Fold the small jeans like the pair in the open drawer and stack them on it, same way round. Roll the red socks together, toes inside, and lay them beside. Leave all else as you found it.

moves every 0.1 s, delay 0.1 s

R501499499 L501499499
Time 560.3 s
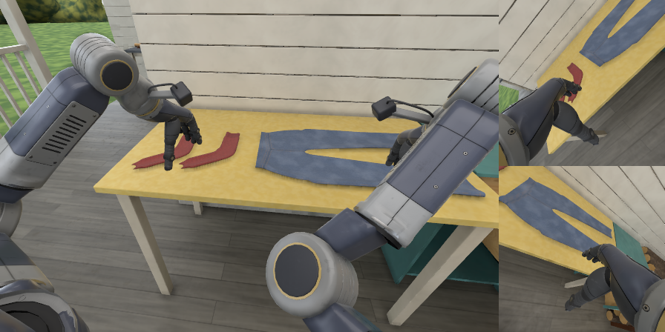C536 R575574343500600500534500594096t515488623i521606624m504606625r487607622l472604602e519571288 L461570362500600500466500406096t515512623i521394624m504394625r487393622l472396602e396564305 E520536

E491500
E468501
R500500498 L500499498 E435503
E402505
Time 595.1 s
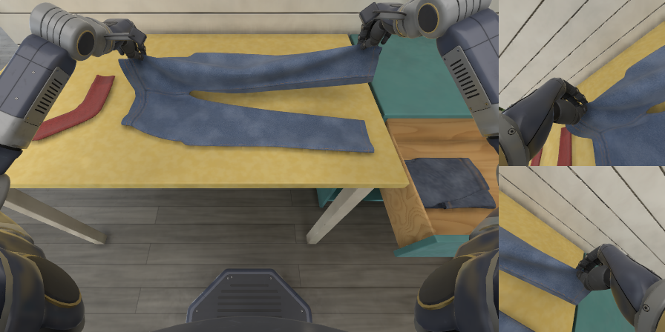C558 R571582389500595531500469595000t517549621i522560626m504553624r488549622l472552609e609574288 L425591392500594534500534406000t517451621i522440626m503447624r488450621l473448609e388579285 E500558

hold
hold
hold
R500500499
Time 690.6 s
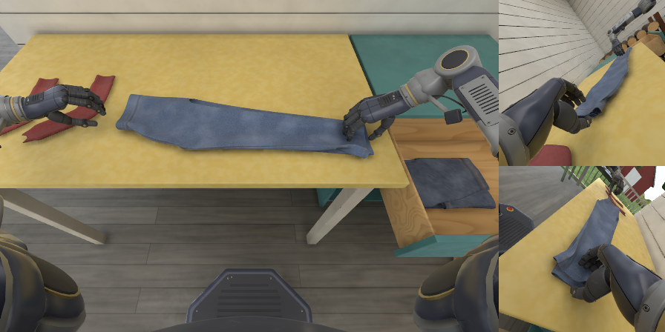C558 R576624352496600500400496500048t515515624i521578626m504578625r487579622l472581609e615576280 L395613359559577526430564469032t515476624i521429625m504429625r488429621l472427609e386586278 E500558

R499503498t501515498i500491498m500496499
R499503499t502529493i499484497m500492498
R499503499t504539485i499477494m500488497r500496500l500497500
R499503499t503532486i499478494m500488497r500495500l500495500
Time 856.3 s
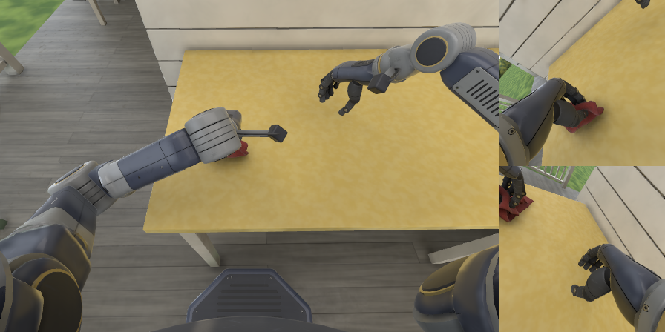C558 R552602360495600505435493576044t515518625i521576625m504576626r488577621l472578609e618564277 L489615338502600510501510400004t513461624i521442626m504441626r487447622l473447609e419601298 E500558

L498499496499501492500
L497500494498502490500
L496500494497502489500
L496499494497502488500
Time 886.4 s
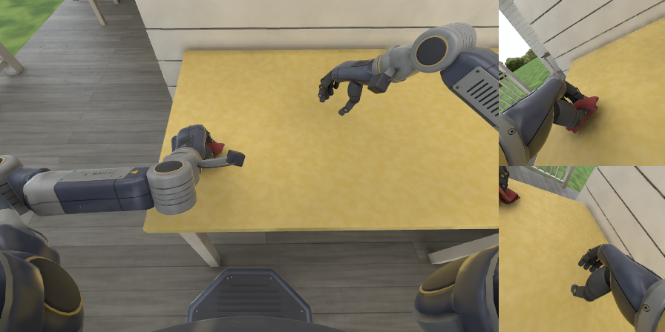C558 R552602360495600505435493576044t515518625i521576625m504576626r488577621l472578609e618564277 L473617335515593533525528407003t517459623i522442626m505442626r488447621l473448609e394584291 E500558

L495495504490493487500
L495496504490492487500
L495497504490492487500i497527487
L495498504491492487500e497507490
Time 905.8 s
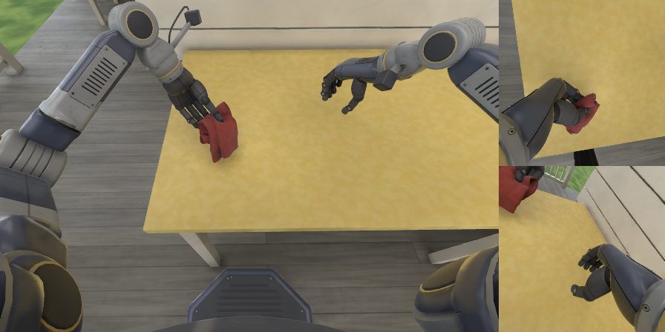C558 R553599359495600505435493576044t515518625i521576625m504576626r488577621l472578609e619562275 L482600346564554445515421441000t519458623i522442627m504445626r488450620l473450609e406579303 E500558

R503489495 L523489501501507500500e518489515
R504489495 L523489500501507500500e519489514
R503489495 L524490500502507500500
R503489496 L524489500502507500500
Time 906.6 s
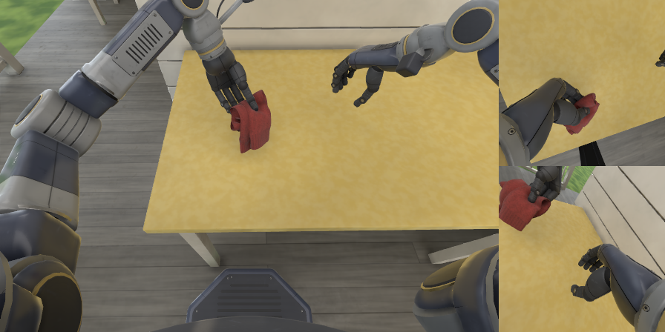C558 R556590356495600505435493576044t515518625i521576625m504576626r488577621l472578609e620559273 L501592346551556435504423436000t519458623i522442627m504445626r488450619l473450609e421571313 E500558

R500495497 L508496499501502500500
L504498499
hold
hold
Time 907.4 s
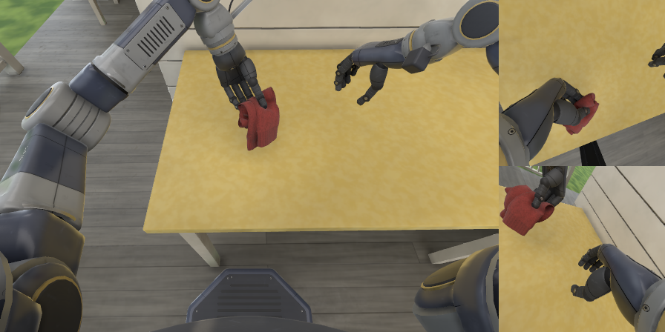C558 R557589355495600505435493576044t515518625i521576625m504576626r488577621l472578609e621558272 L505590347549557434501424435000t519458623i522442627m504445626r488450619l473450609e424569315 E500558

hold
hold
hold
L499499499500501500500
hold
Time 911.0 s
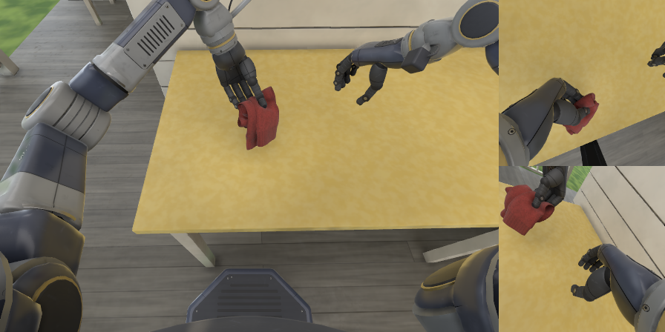C558 R557589355495600505435493576044t515518625i521576625m504576626r488577621l472578609e620558273 L505590347549557433500424435000t519458623i522442627m504445626r488450619l473450609e423569315 E500558

B500467495
B499463494
B499460493
B500456492
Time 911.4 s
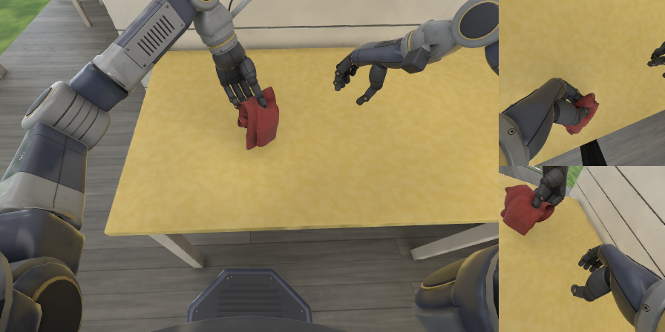C558 R557589355495600505435493576044t515518625i521576625m504576626r488577621l472578609e621558272 L505590347549557433501424435000t519458623i522442627m504445626r488450619l473450609e425569315 E500558

B500452492
B499448492
B499445491
B499442490
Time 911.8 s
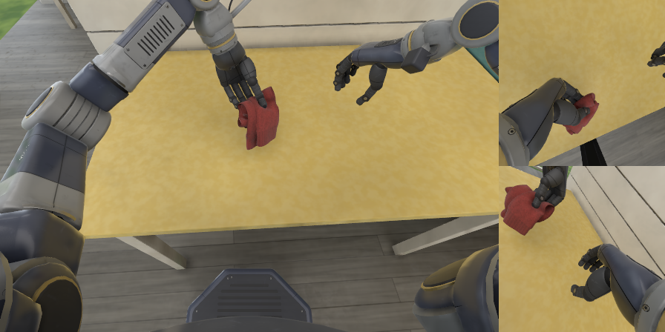C558 R557589355495600505435493576044t515518625i521576625m504576626r488577621l472578609e618558273 L505590347549557433501424436000t519458623i522442627m504445626r488450619l473450609e421569314 E500558

B499439489
B499437489
B500435489
B500433489
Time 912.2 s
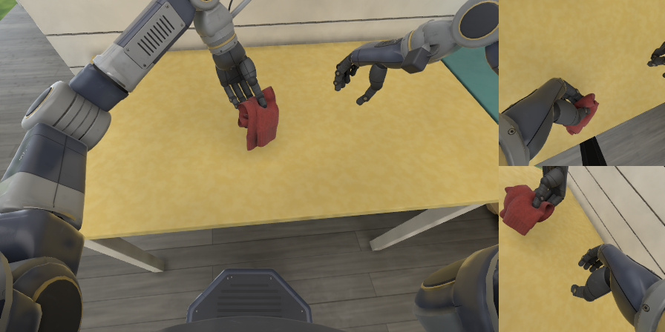C558 R557589355495600505435493576044t515518625i521576625m504576626r488577621l472578609e617558273 L505590347549557433501424435000t520458623i522442627m504445626r488450619l473450609e421569315 E500558

B499432489
B499431489
Ll500501500 B499430488
B499429488
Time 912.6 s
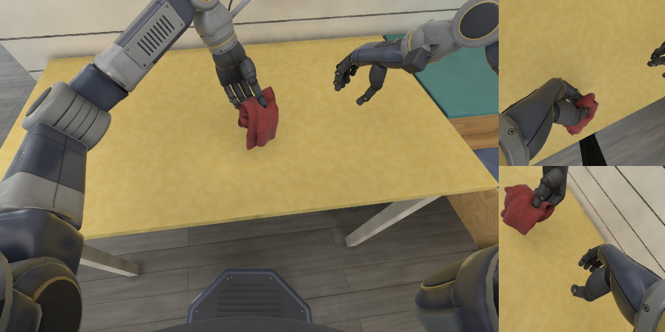C558 R557589355495600505435493576044t515518625i521576625m504576626r488577621l472578609e617558273 L505590347549557433500424435000t520458623i522442627m504445626r488450619l473450609e420569315 E500558

B499429488
B499429488
B499430488
B499431489
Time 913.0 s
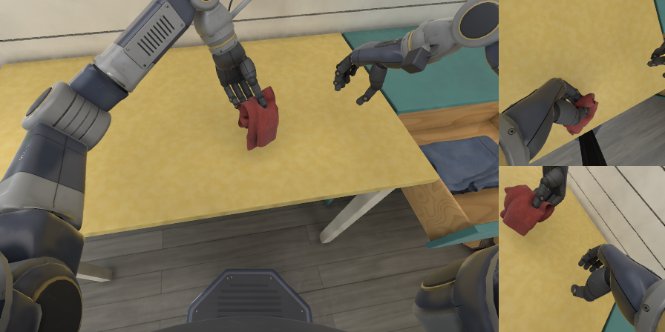C558 R556589355495600505435493576044t515518625i521576625m504576626r488577621l472578609e620558272 L505590347549557433501424435000t520458623i522441627m504445626r488450619l473451609e424569315 E500558

B499432489
B499433489
B499435489
B499438489
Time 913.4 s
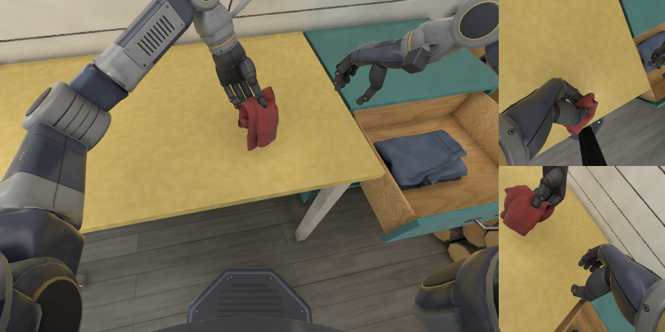C558 R556589355495600505435493576044t515518625i521576625m504576626r488577621l472578609e620558272 L505590347549557433501424435000t520458623i522441627m504445626r488450619l473451609e424569315 E500558

B499441490
B500443491
B500445491
Lt502462476 B499449491
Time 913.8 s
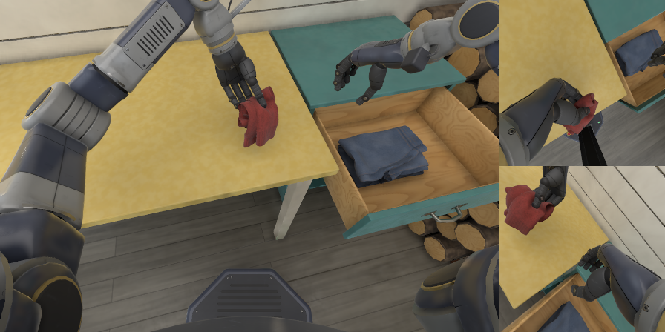C558 R556589355495600505435493576044t515518625i521576625m504576626r488577621l472578609e617558273 L505590347549557433501424435000t520458623i522441627m504445626r488450619l473451609e421569315 E500558

B499453492
B500456493
B500460493
B499464494
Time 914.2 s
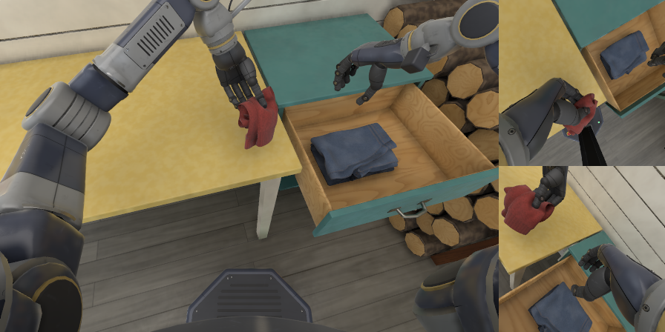C558 R556589355495600505435493576044t515518625i521576625m504576626r488577621l472578609e618558273 L505590347549557433501424435000t520458623i522441627m504445626r488450619l473451609e422569315 E500558

B500469495
B500473495
B500478496
B500482497
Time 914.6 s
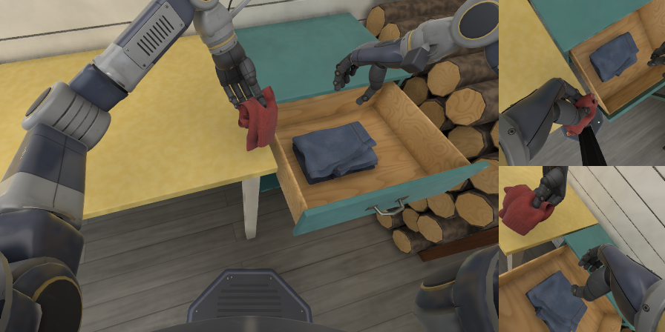C558 R556589355495600505435493576044t515518625i521576625m504576626r488577621l472578609e619558273 L505590347549557433501424435000t520458623i522441627m504445626r488450619l473451609e422569315 E500558

B500487498
B500492499
hold
hold
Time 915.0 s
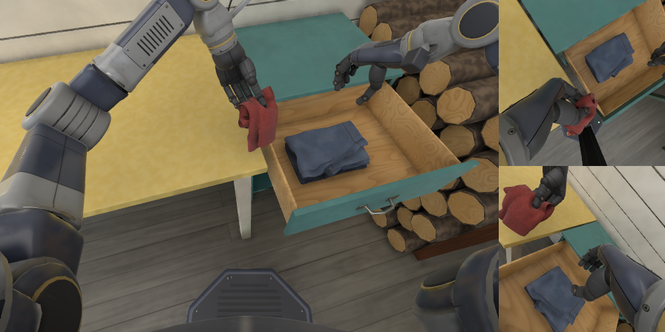C558 R556589355495600505435493576044t515518625i521576625m504576626r488577621l472578609e620558272 L505590347549557433501424435000t520458623i522441627m504446626r488450619l473451609e424569315 E500558

hold
hold
hold
hold
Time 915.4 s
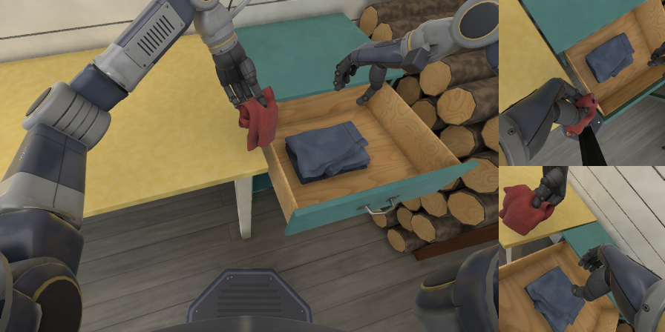C558 R557589355495600505435493576044t515518625i521576625m504576626r488577621l472578609e621558272 L505590347549557433501424435000t520458623i522441627m504446626r488450619l473451609e425569315 E500558

hold
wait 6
B501499499
B503493497
B508484494
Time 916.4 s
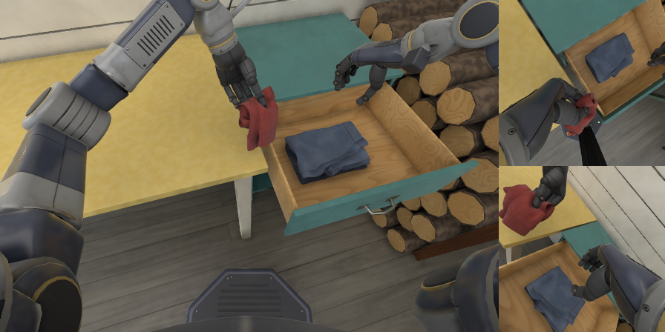C558 R557589355495600505435493576044t515518625i521576625m504576626r488577621l472578609e621558272 L505590347549557433500424435000t520458623i522441627m504446626r488450619l473451609e425569315 E500558

B513475490
B517467486
B520459482
B523452480
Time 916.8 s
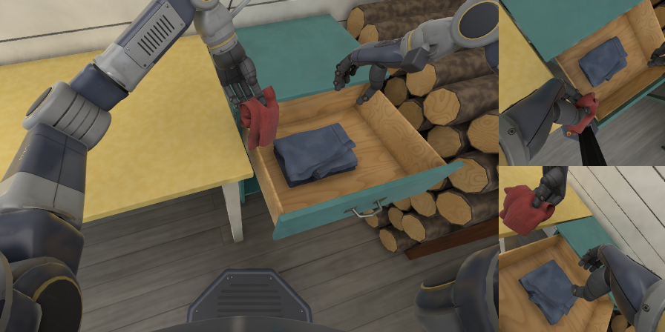C558 R557589355495600505435493576044t515518625i521576625m504576626r488577621l472578609e621558273 L505590347549556433500424435000t520458623i522441627m504446626r488450619l473451609e425569315 E500558

B525447478
B527444476
B528441475
B529440474
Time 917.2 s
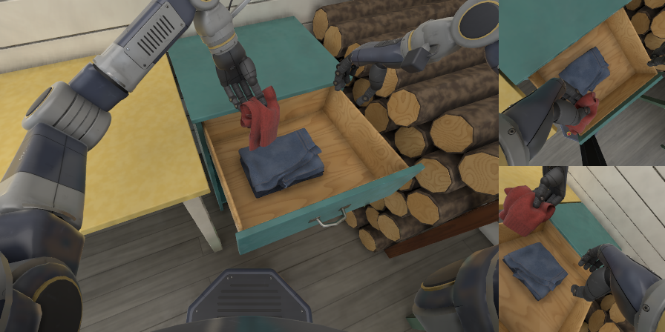C558 R557589355495600505435493576044t515518625i521576625m504576626r488577621l472578609e621558272 L505590347549557433500424435000t520458623i522441627m504446626r488450619l473451609e425569315 E500558

B529440474
B528442475
B527445477
B525449479
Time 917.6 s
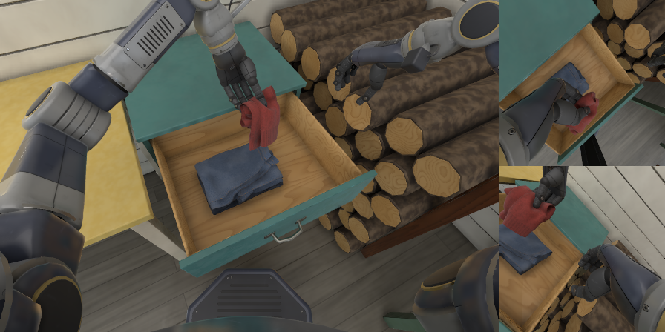C558 R556589355495600505435493576044t515518625i521576625m504576626r488577621l472578609e620558272 L505590347549557433501424436000t520458623i522441627m504446626r488450619l473451609e424569315 E500558

B522455481
B518463484
B514471487
B510479491
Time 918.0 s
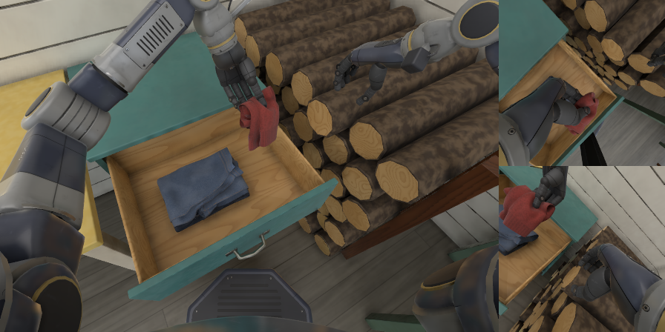C558 R556589355495600505435493576044t515518625i521576625m504576626r488577621l472578609e619558272 L504590346548557433501424436000t520458623i522441627m504446626r488450619l473451609e423569314 E500558

B506488495
hold
hold
hold
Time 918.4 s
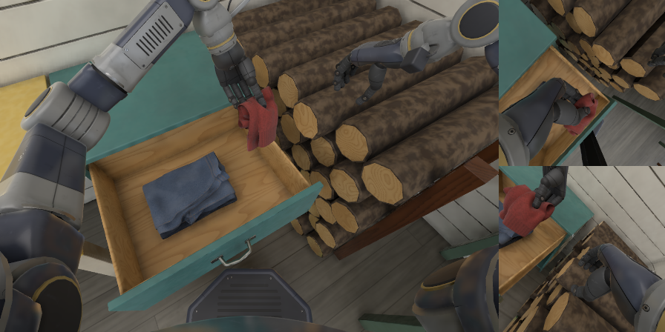C558 R556589355495600505435493576044t515518625i521576625m504576626r488577621l472578609e620558272 L504590346548557433501424435000t520458623i522441627m504446626r488450619l473451609e423569314 E500558

hold
hold
hold
hold
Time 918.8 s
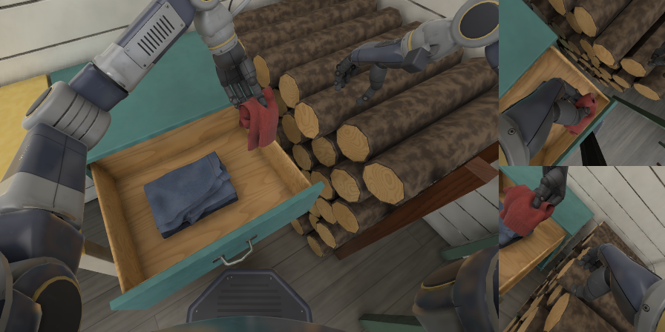C558 R557589355495600505435493576044t515518625i521576625m504576626r488577621l472578609e621558272 L505590347549557433501424435000t520458623i522441627m504446626r488450619l473451609e424569315 E500558

hold
hold
hold
hold
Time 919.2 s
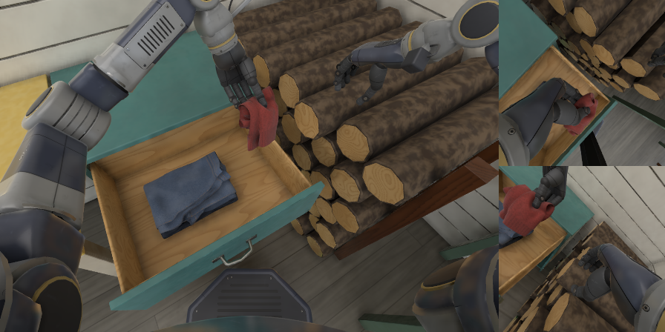C558 R557589355495600505435493576044t515518625i521576625m504576626r488577621l472578609e621558272 L505590347549557433501424435000t520458623i522441627m504446626r488450619l473451609e424569315 E500558

hold
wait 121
L499503499
L499507500
L499511501501500500500
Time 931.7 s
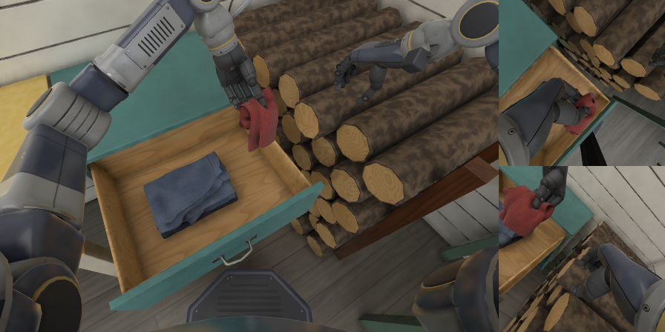C558 R557589355495600505435493576044t515518625i521576625m504576626r488577621l472578609e621558272 L505591347549557433501424435000t520458623i522441627m504446626r488450619l473451609e424570315 E500558

L499514501
L499518501502500500500
L499521501
L499526502502500499500
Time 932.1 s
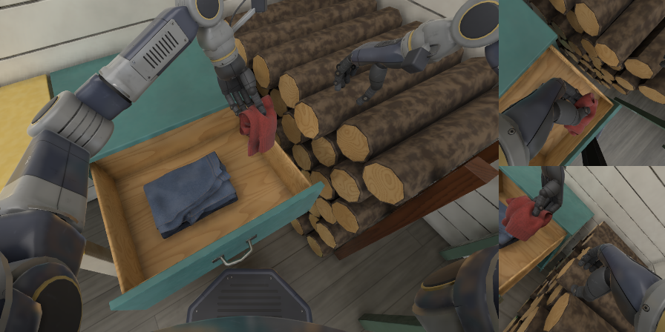C558 R557589355495600505435493576044t515518625i521576625m504576626r488577621l472578609e621558272 L505600348548558435501425434000t520458623i522441627m504446626r488450619l473451609e424575314 E500558

L499529502503499499500
L499530502503499500500e497513495
L499530502503500500500e498511496
L499530502502500500500
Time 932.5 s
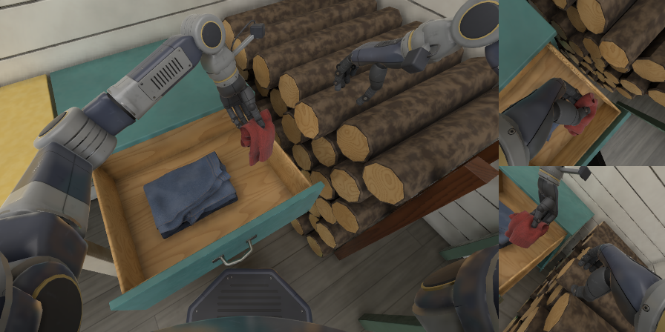C558 R557589355495600505435493576044t515518625i521576625m504576626r488577621l472578609e621558272 L505611349549560437501427431000t521458623i522441627m504446626r488450619l473451609e423580312 E500558

L498530503502499500500
L498530503503499500500
L498530502
L498530501502500500500
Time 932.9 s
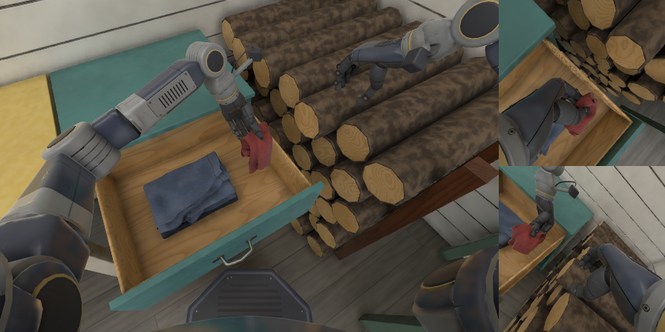C558 R557589355495600505435493576044t515518625i521576625m504576626r488577621l472578609e621558272 L504627351549562439501430429000t521457623i522441627m504446626r488450619l473451609e422587308 E500558

L499530502502500500500e502510495
L498531503502500500500e502509496
L498530502502500500500
L498527501
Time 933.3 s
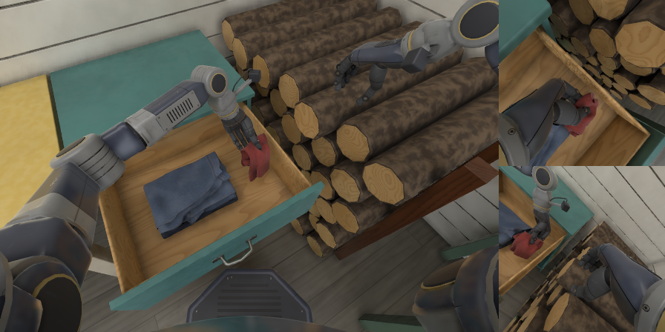C558 R557589355495600505435493576044t515518625i521576625m504576626r488577621l472578609e621558272 L504639352549563440501431427000t521457623i522441627m504446626r488450619l473451609e423591307 E500558

L499523501502500500500
L499519501
L499516500
L499511500
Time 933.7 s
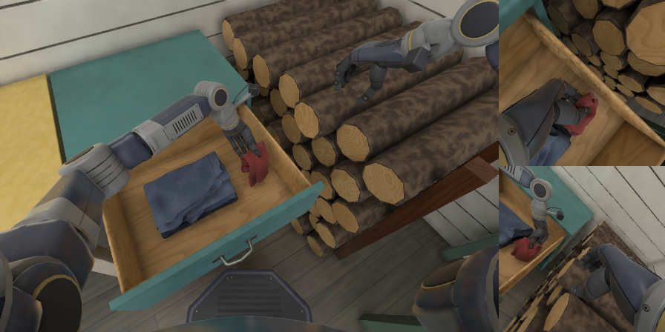C558 R557588355495600505435493576044t515518625i521576625m504576626r488577621l472578609e621558272 L504649353549564441501433426000t521457623i522441627m504446626r488450619l473451609e424595305 E500558

L499508500501500500500
hold
hold
hold
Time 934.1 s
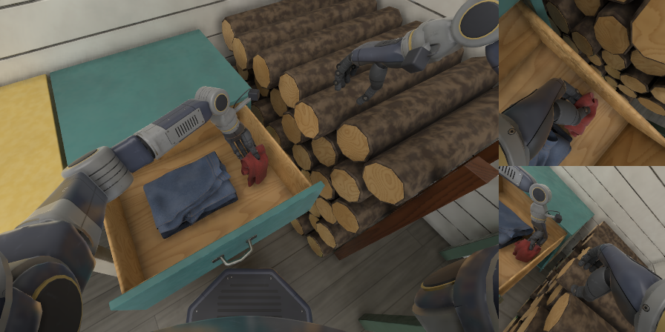C558 R557588355495600505435493576044t515518625i521576625m504576626r488577621l472578609e621558272 L503652353549565442501433426000t521457623i522441627m504446626r488450619l473451609e425597304 E500558

hold
hold
hold
hold
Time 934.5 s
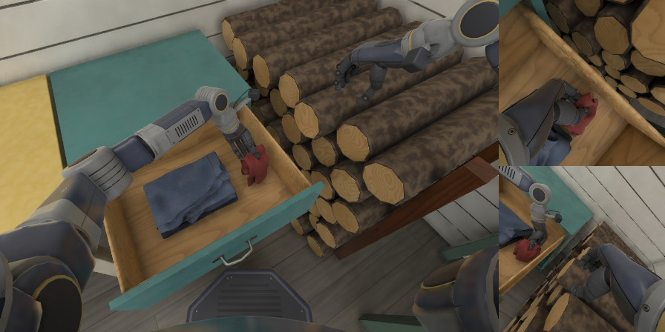C558 R557589355495600505435493576044t515518625i521576625m504576626r488577621l472578609e621558272 L503652353549565442501433426000t521457623i522441627m504446626r488450619l473451609e425597304 E500558

hold
hold
hold
L499500499
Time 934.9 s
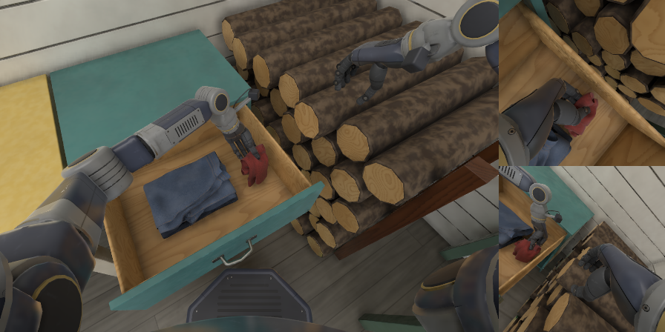C558 R557589355495600505435493576044t515518625i521576625m504576626r488577621l472578609e620558272 L503652353549565442501433426000t521457623i522441627m504446626r488450619l473451609e425597304 E500558

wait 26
L500501498
L501504497499499500500
L502505496
L502505495499500500500
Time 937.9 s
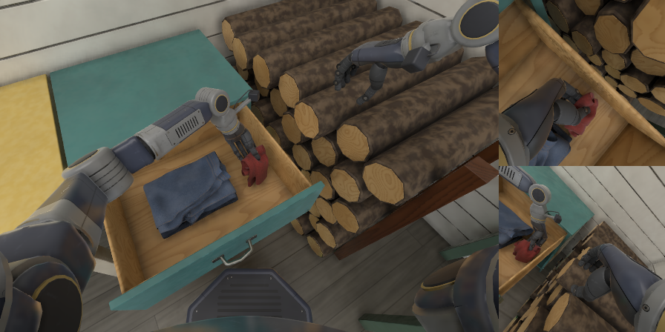C558 R557588355495600505435493576044t515518625i521576625m504576626r488577621l472578609e621558272 L504653353550565442501432426000t521457623i522441627m504446626r488450619l473451609e426598304 E500558

L503505493498500500500
L503506493497500500500
L503506493496500500500
L503505493496500499500
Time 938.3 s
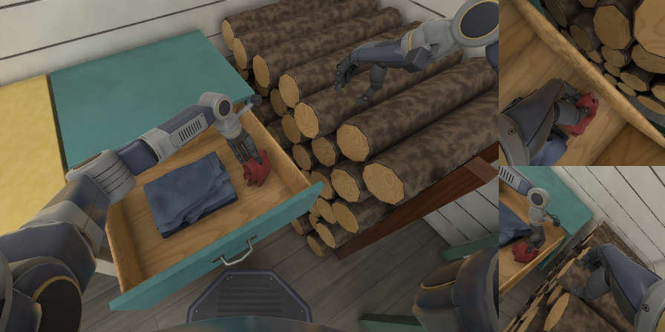C558 R557588355495600505435493576044t515518625i521576625m504576626r488577621l472578609e621558272 L505655351549563440501430428000t521457623i522441627m504446626r488450619l473451609e427599303 E500558

L503505493496500499500
L502505494495500500500
L502505495494500500500
L502505495494500500500e509496505
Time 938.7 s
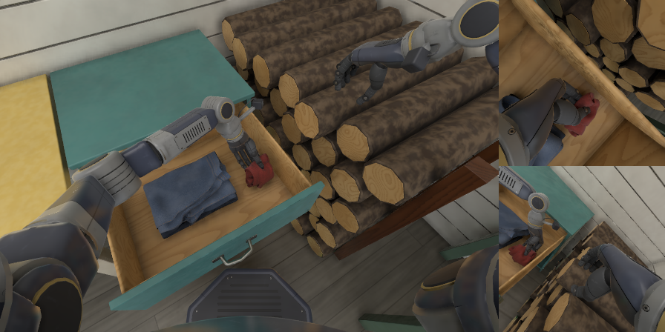C558 R557588355495600505435493576044t515518625i521576625m504576626r488577621l472578609e621558272 L507658348550558436501426433000t521458623i522441627m504446626r488450619l473451609e429600303 E500558

L502505496495500500500
L501505497496500500500
L501505497496500500500
L501505497496500500500
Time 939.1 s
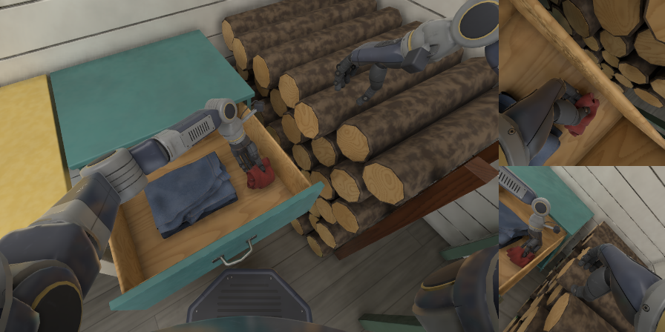C558 R557589355495600505435493576044t515518625i521576625m504576626r488577621l472578609e620558272 L508660346550553431501420439000t521458623i522441627m504446626r488450619l473451609e432599305 E500558

hold
L499500499499500500500
hold
hold
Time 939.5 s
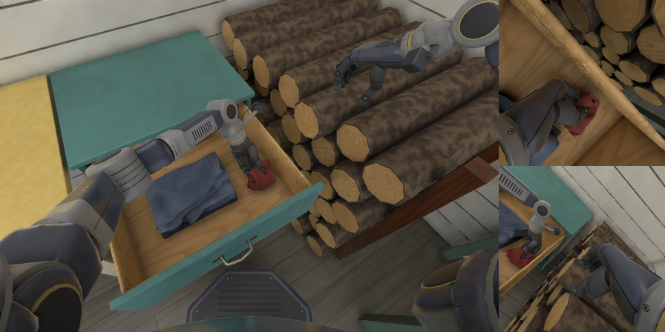C558 R556589355495600505435493576044t515518625i521576625m504576626r488577621l472578609e620558272 L508662345550550429501418443000t521458623i522441627m504446626r488450619l473451609e434599305 E500558

hold
Lt501463477
L499499498t499471485i498524490m500509495r500498501l499497500
L499498498t496492496i499509496m500500498r499493502l499494500
Lt495505501i500502498m500497500r499492502l499491500
L498498499t495513501i501495498m501491500r499490501l500486500
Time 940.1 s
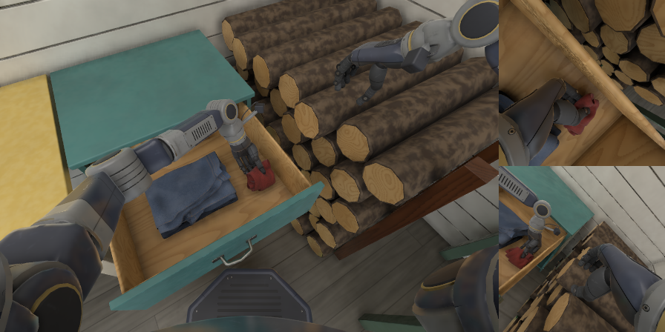C558 R557589355495600505435493576044t515518625i521576625m504576626r488577621l472578609e620558272 L508661345550550429501418443001t520459623i521441627m504444625r488446621l472447609e434599305 E500558

Lt494508501i500499499m501496500r500496500l500494500
L497499500501501500500t496510500i500494499m500493499r500494500l500493500
L496499501t499504500i500497500m500497500l501496500
L495498504502500500500t501502500
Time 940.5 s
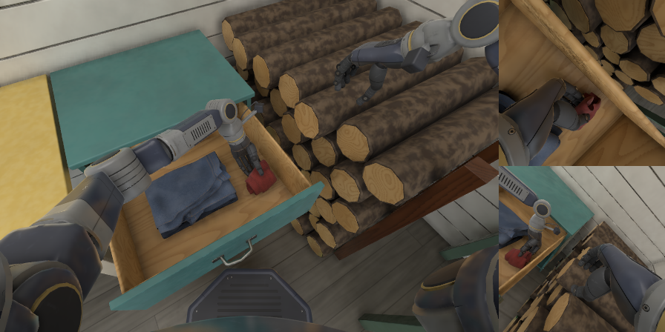C558 R557589355495600505435493576044t515518625i521576625m504576626r488577621l472578609e620558272 L507661345549551429501418442019t514471624i521437625m504437625r488438621l472436609e434599305 E500558

L495498506r500498500l500498500
L494499507502500500500t501499500
L494499507l500499500
L493499507501500500500
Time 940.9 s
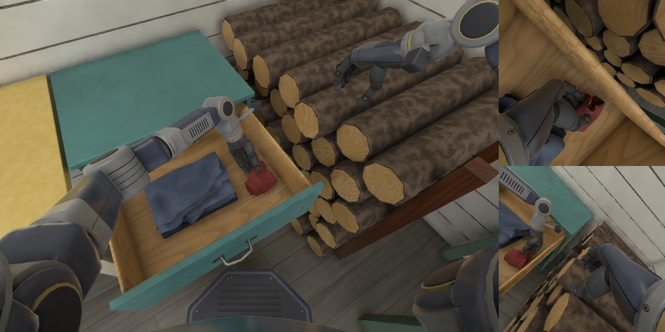C558 R557589355495600505435493576044t515518625i521576625m504576626r488577621l472578609e620558272 L505661349549553431501420440021t515471624i521435625m504436626r487435621l472433609e434598306 E500558

L493499507501500500500t500501500i500499500m500499500r500499500l500499500
L494498506502500500500
L495498505502500500500l500499500
L495496503504500500500
